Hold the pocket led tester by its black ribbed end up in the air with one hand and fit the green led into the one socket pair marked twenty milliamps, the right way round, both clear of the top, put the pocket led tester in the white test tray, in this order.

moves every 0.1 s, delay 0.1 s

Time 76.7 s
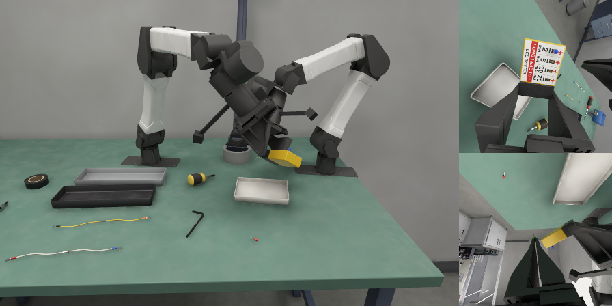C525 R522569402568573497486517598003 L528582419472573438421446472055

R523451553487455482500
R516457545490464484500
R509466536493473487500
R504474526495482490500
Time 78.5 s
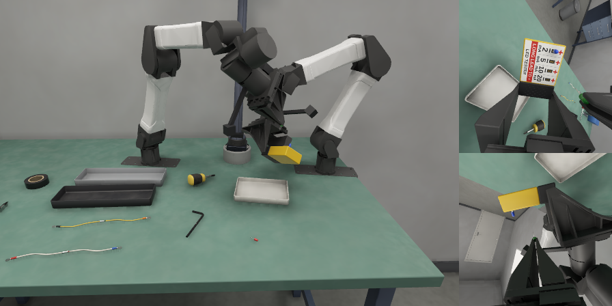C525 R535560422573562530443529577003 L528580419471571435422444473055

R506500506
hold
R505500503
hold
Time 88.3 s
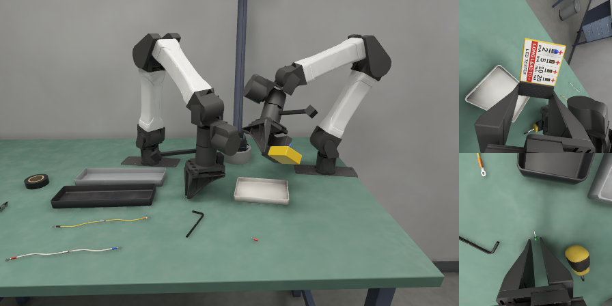C525 R472613423489599496461499592017 L528581419471571435422444474055

hold
R498503497500500501500
R496506496
R497506497
R498507498
R497510500
R496513501501499502500
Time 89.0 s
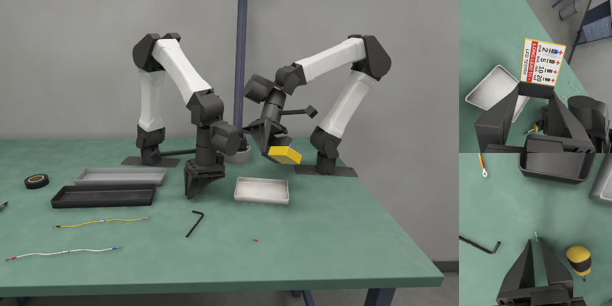C525 R472614422489599496461500592017 L528581419471571435422444474055

R496513501
hold
R495512501
hold
R496511501
R497506500501500501500
R499501499500500500500
R499499499
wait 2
R501493497499500499500
R503489495498500498500
R502490497497500497500
R501493498
R499499499499500499500
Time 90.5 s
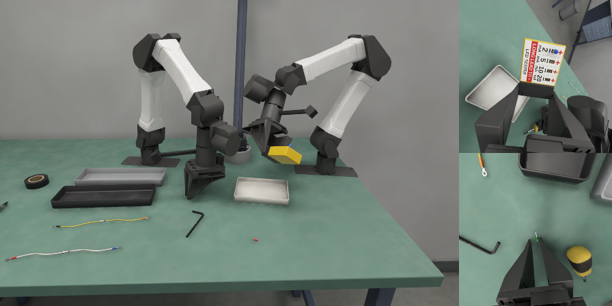C525 R472614422490599495461500592017 L528581419471571435422444474055

R497507501501500501500
R496513503502500502500
R496515503
hold
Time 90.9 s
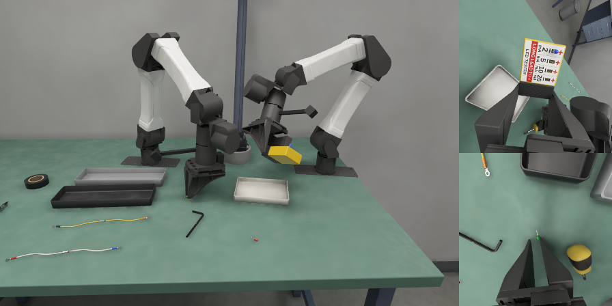C525 R472613422490599494461501592017 L528581419471571435422444474055

hold
hold
R499504501501500501500
R499499500500500500500
R500498500
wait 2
R502493497499500499500
R503488495498500498500
R502489495497500497500
R500492496
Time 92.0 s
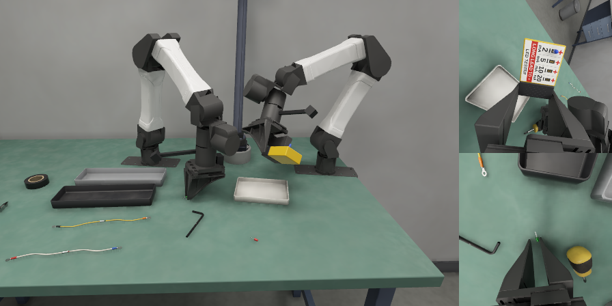C525 R472614422490599495461501592017 L528581419471571435422444474055

R498499498499499499500
R496506499501499501500
R495512501
R495514502502500502500
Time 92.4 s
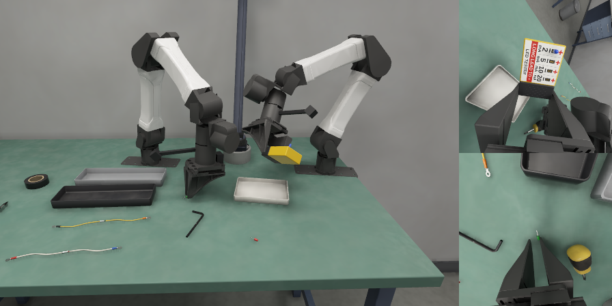C525 R472613421491599494461502592017 L528581419471571435422444474055

hold
R497511502
hold
hold
R498505500501500501500
R499501500500500500500
R500500500
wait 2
R502494497499500499500
R503489496498500498500
R503489499497500497500
R502492503
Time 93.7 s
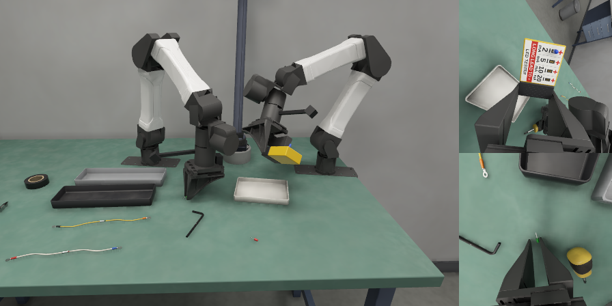C525 R472614422490599494461501592017 L528581419471571435422444474055

R500498505499500499500
R498506506501501501500
R496512506502501503500
R497514504
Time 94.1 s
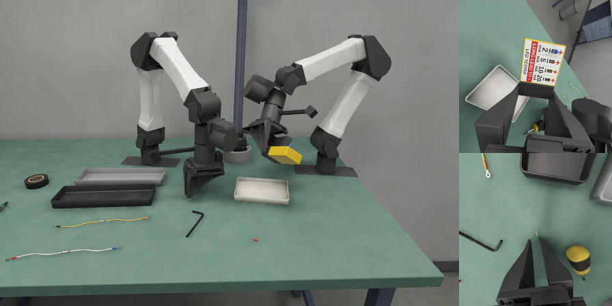C525 R472613422492599493461503592017 L528581419471571435422444474055

hold
R498511503
R499509503501500501500
hold
R499508502
R499504501
R500500500500500500500
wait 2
R501500500500500500497
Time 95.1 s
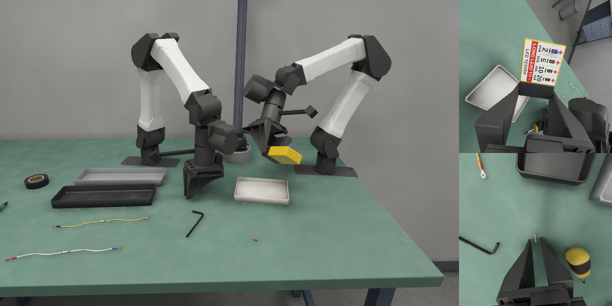C525 R472614422491599494461502592017 L528581419471571435422444474055

R501500500500500500496
hold
R501500499500500500497
hold
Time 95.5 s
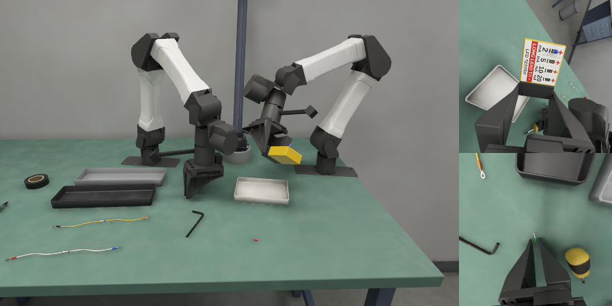C525 R472614423491599494461502592010 L528581419471571435422444474055

R501500499500500500497
hold
hold
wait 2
R501500499500500500495
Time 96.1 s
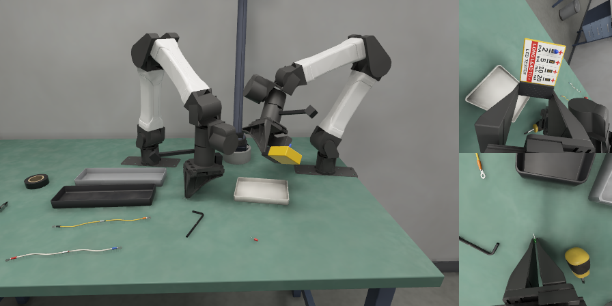C525 R471614423491599494461502592005 L528581419471571435422444474055

hold
hold
R500486501496500497500
R501472501492499494500
R511451501490497486500
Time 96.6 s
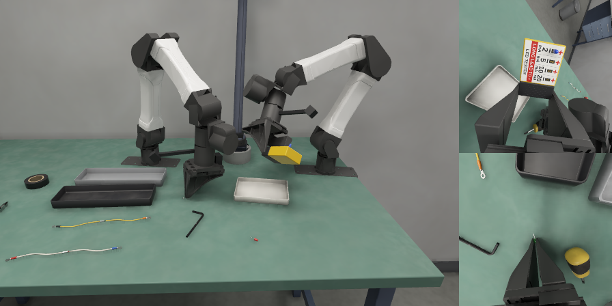C525 R472613422492599493461503592004 L528581419471571435422444474055

R523437500490493479500
R535441497497490478500
R546452492504487479500
R555458490509484479500
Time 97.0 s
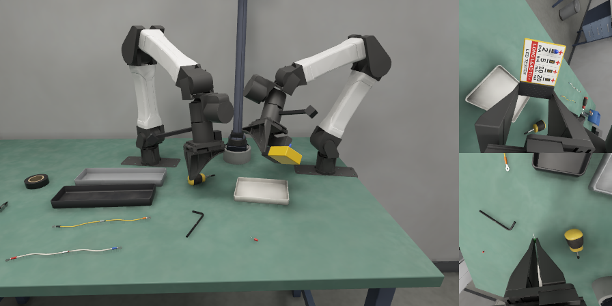C525 R479595420512598483458520589004 L528581419471571435422444474055

R557459492511481479500
R556458495511479478500
R555454497510479477500
R555451500510479477500
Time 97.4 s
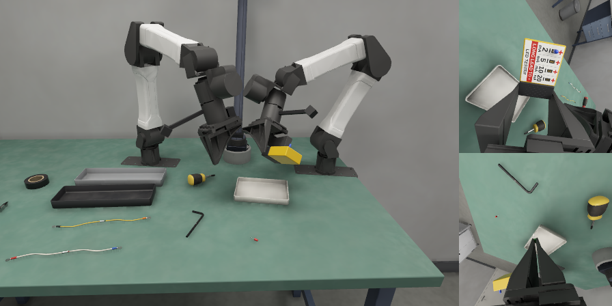C525 R496581415535593491450527582004 L528581419471571435422444474055

R556451503511480477500
R559455509513482478500
R561459515516485479500
R563467520519488481500
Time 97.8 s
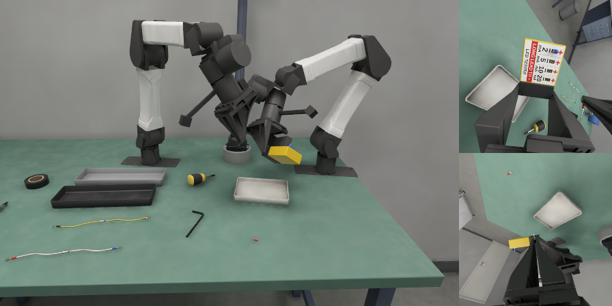C525 R513565413556583503444535575004 L528581419471571435422444474055

R564476522521490483500
R561490526521492487500
R553503528519494491500
R536504525513497494500
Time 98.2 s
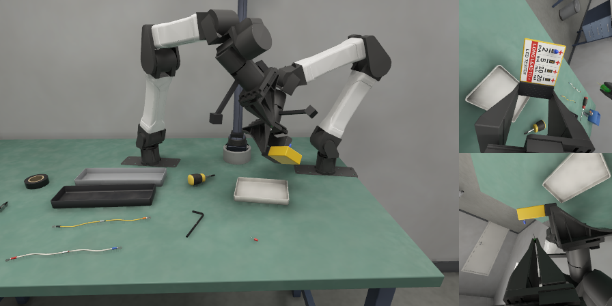C525 R531559416567571519443534575004 L528581419471571435422444474055

R522498519506499495500
R513491510
hold
hold
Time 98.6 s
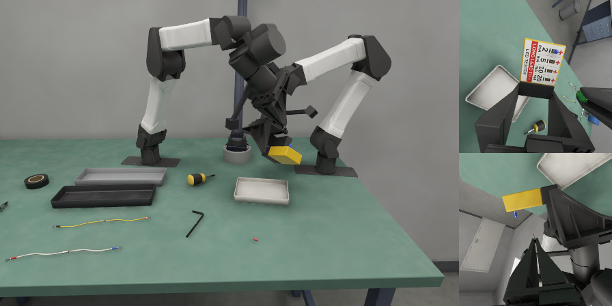C525 R536560420569569523443531576004 L528581419471571435422444474055

hold
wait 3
R499494499499502498500
R497496495499505498500
R496498495500505499500
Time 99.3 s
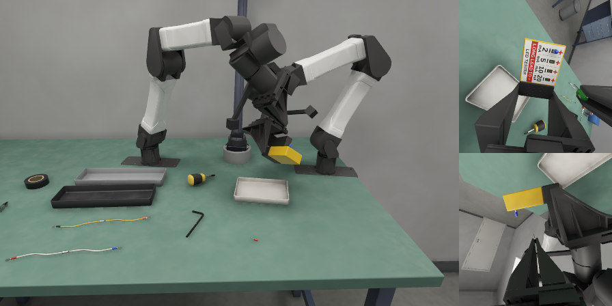C525 R536560420569569523444531576004 L528581419471571435422444474055

R496499495500505499500
R497498496
R496497496499504498500
hold
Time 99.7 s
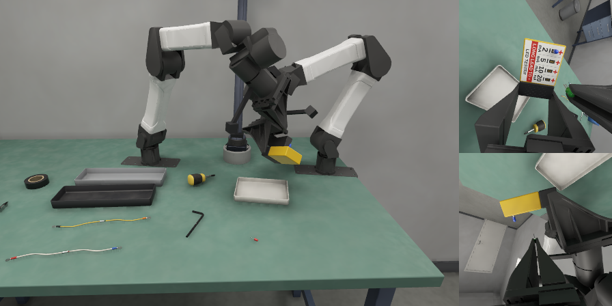C525 R535563420569569522445529579004 L528581419471571435422444474055

R497493497
hold
R498491497498502498500
hold
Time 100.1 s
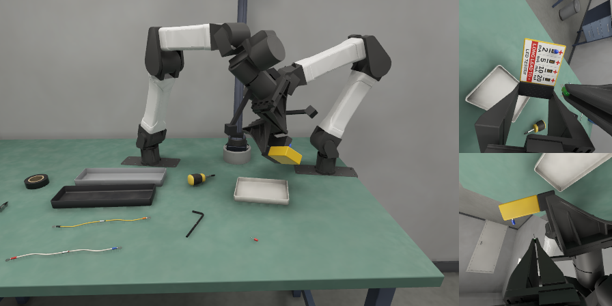C525 R535563419569569522446529579004 L528581419471571435422444474055

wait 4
R495496497499498496500
R494503496501495494500
R494515495503493494500
R496524496505492496500
R498521499506492496500
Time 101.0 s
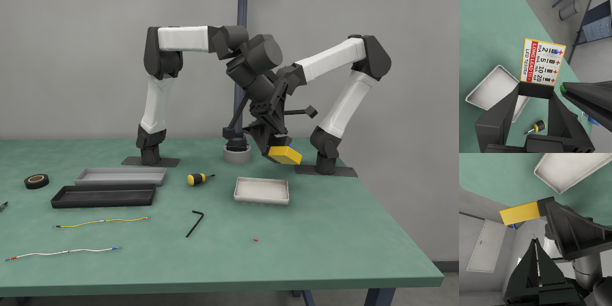C525 R533567418569568525445527579004 L528581419471571435422444474055

R499516502505493497500
R500515503
hold
R500512503504497500500
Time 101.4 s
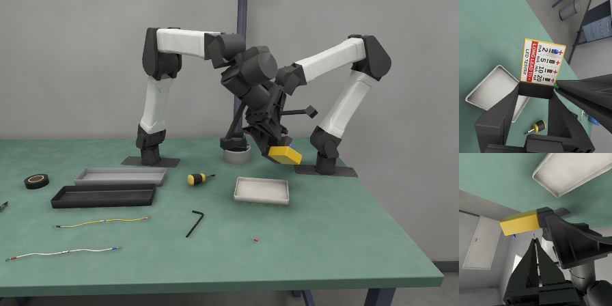C525 R532569418570565529442527577004 L528581419471571435422444474055

hold
hold
hold
hold
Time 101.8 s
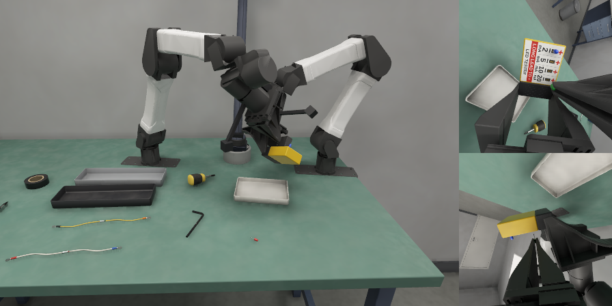C525 R532569418570565531441527576004 L528581419471571435422444474055

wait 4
R497510498503503503500 L499496498497502499500
R495511495503505506500 L498497499497505496500
R495511495502506506500 L498497499497506496500
R495511494
hold
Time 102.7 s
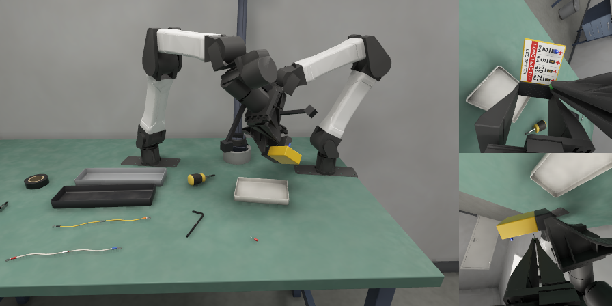C525 R532570418570565530442526578004 L528580419471571435420445476055

L499498500
hold
hold
hold
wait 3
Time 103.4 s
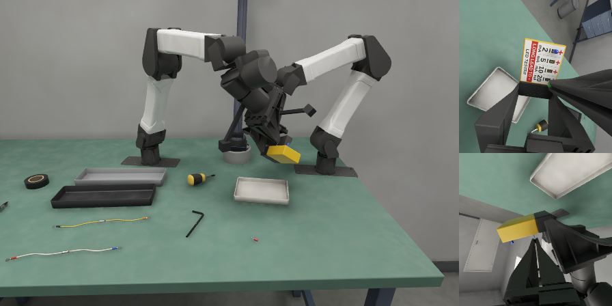C525 R531570418569566529443525579004 L527580419471571436418447478055

hold
R497509496501502503500
R496509495501503504500 L499499500499502499500
hold
R495509494501504504500 L498499500498503499500
hold
R495509495501503504500
R494511493500504504500 L499497499498501500500
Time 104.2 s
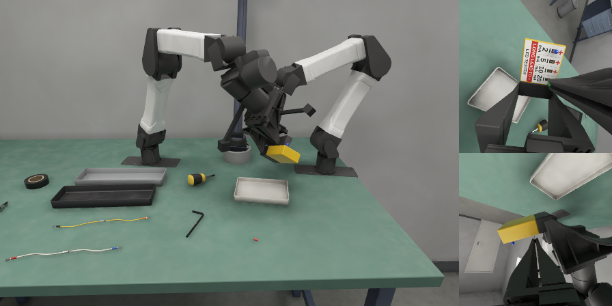C525 R531570417569567528444524579004 L527580419471571436418447479055

R492513491499505505500 L500496499
R490515489498506506500 L500494498497500501500
R489516488497506506500 L500493497497499501500
R489514489497506506500
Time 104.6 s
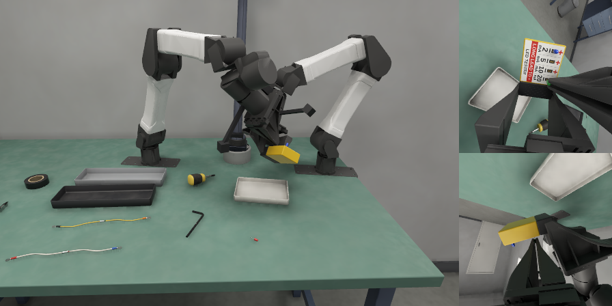C525 R531572417569567527445524580004 L527581419471571436417448479055

R489513489
hold
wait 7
R486517487497506508500 L500489495495498502500
R482522484496507509500 L500487495
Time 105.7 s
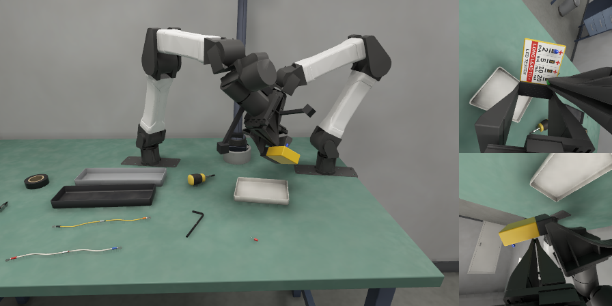C525 R531572417569567526446524581004 L527581419471572436417448479055

R478528480496509510500 L501485494494498503500
R475532478496510512500 L501484494494497503500
R475531478 L501483494493497503500
R476529479 L501482493
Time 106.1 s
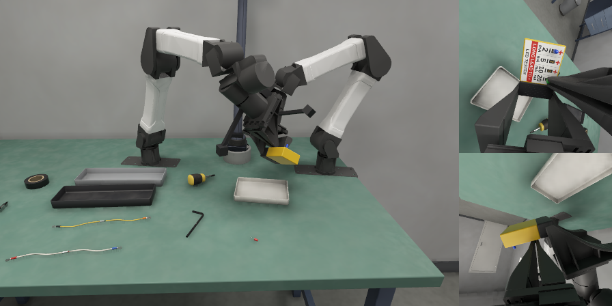C525 R530574416570567525447525581004 L527581419471572437417449479055

hold
R476529479497509513500
hold
hold
R484520486498506509500 L500487495495498502500
R491511492499504506500 L500492497497499501500
R499503499500501502500 L500497498499499501500
R504496504500499499500 L500501500501500500500
R506495505500499498500 L499502500
L499502501
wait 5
R502498501500500499510 L500501500
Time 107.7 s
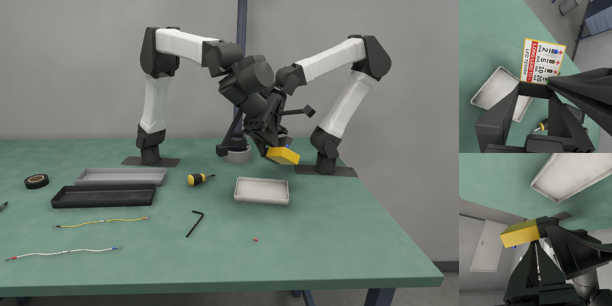C525 R531573417571566526447526581004 L528582419472573437417449479055

R501500501500500500500 L500501500500500500500
R501501501
R501500501 L500500500
R498494501
R494486501
R487474500
R482463499
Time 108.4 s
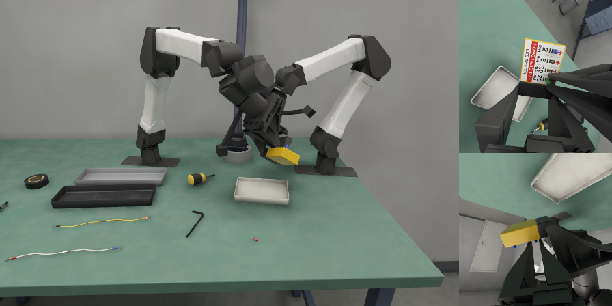C525 R530573417570566526447525581014 L527582419471573438417449479055

R484464498
R486474500
hold
hold
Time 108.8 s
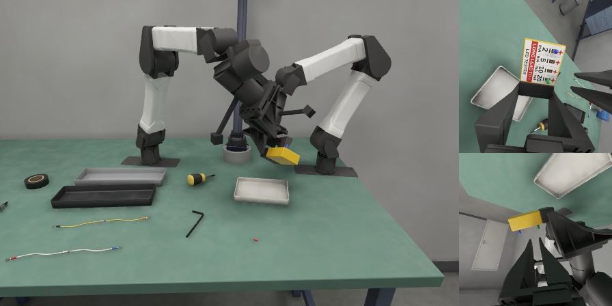C525 R527565415571567524448527581014 L527582419471573438417449479055

R489494499502503500500 L498503500504496501500
R482494489501508501500 L495505502509492501500
R468496476502516503500 L491509504517486502500
R454499467503523505500 L487509506523479503500
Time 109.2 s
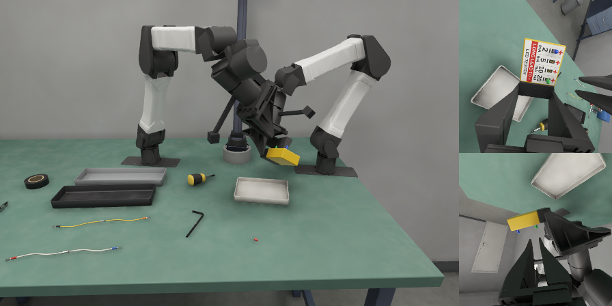C525 R525566414570567523449524583014 L527583420474575439417451475055

R444501461503529506500 L487510508527473505500
R440501459503533507500 L490513512529469504500
R439500461503534507500 L495517515531466502500
R439498464503535507500 L498519519531464499500
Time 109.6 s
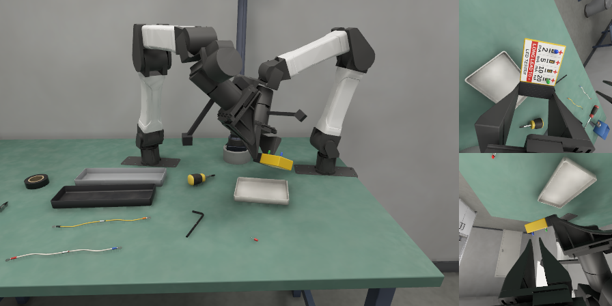C525 R509567403570571509471517594014 L521585420483587453427457447055

R436499468503536506500 L499518521530463498500
R432500473503537506500 L499518523529462496500
R429501478503538506500 L498519525528460495500
R429502481503538505500 L498522525526460494500
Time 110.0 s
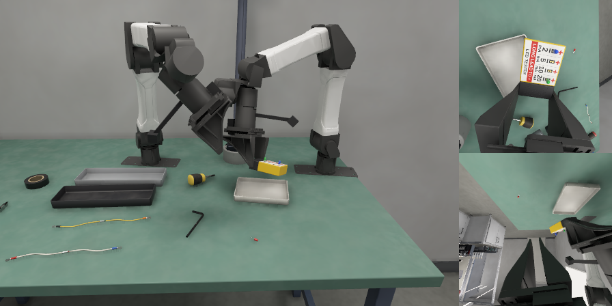C525 R491569395565575490502511599014 L519591423496596474448475418055

R435502484502535504500 L499528523522465494500
R443502486502531503500 L500531521518472494500
R457501489501524503500 L501528516512480495500
R470500491500518502500 L500521511508487498500
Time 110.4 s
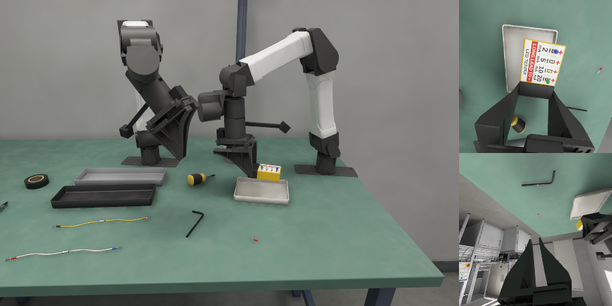C525 R472570391556578474534507594014 L518599428507600494474496403055

L499513506
R490497497
hold
L502505501
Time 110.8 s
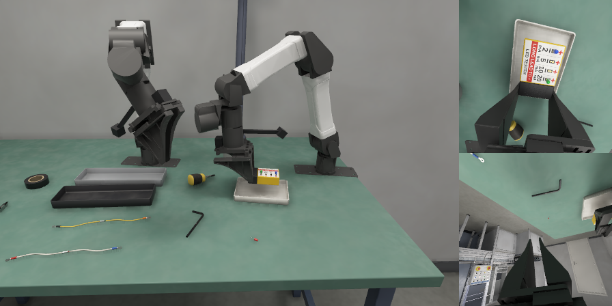C525 R467571389552580469543506590014 L517602430507600498481500402055

L503505501501498498500
L503504501
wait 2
L504510500503500497500
L505516500504502496500
L504525500504503496500
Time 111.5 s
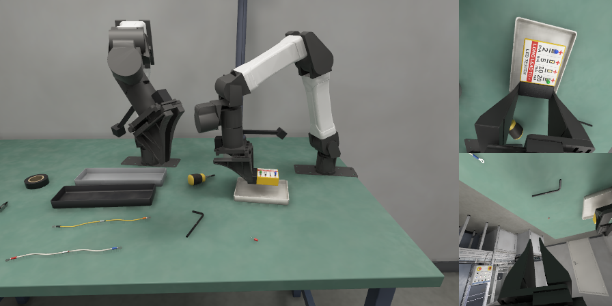C525 R467571389552580469544506590014 L517602430507600499482500402055

L504531500504503496500
L503533501
L501530500
L500524499
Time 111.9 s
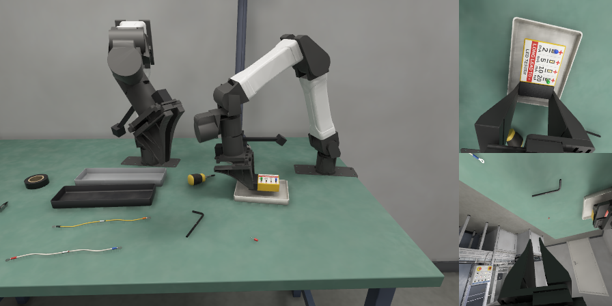C525 R467571389552580469544506590014 L518609431511599501480503402055

L499519498
L500514498
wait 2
L501509499501500500510
L500504500500500500508
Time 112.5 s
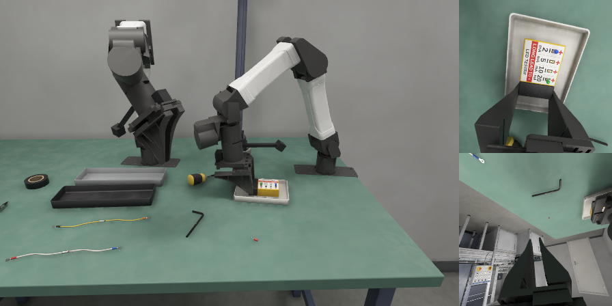C525 R467571389552580469544506590014 L518612430511599501480503402055

hold
L500500500
L499494500500500500500
L498485499499500502500
L496472498497500505500
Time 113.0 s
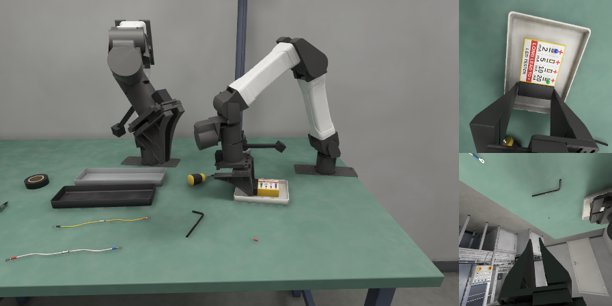C525 R467571389552580469544506590014 L518612431511599501479503402063

L494457498494500510500
L493447497491500516500
L494443497489500520500
L496448498488500521500
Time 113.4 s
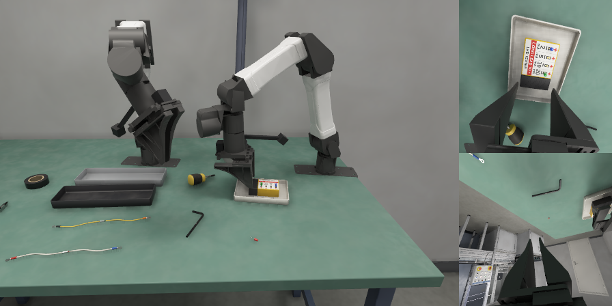C525 R467571389552580469544506590014 L516601430499600496479496402063

L499458499489500519500
L502470500490499516500
L502479500492499514500
L499485499493499512500
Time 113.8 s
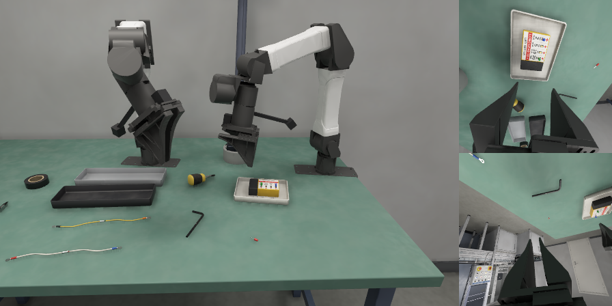C525 R467571389552580469544506590014 L516589430481597487481483403063

L498488498494499510500
L497491498495499507500
hold
hold
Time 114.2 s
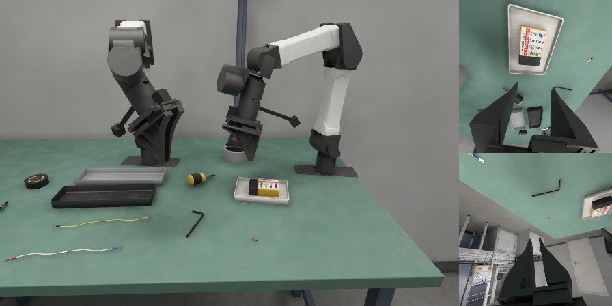C525 R467571389552580469544506590014 L516586429474595483482478404063

hold
hold
hold
hold
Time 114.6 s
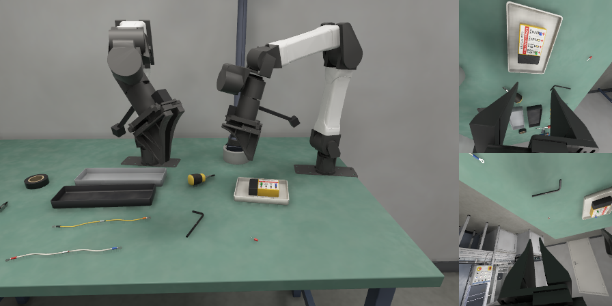C525 R467571389552580469544506590014 L516586429474595483483478404063

hold
hold
hold
hold
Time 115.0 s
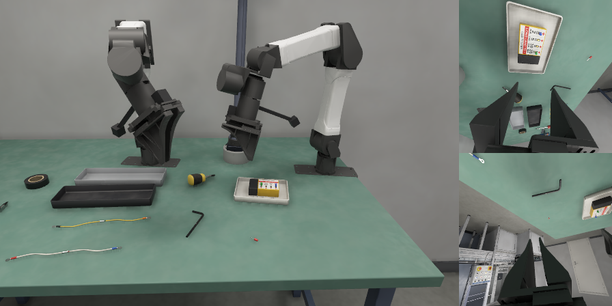C525 R467571389552580469544506590014 L516586429474595483483478404063

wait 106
L500499500
hold
hold
hold
hold
hold
hold
hold
hold
hold
hold
hold
hold
hold
hold
hold
hold
hold
hold
hold
hold
hold
hold
hold
hold
hold
hold
hold
hold
hold
hold
hold
hold
hold
hold
hold
hold
done
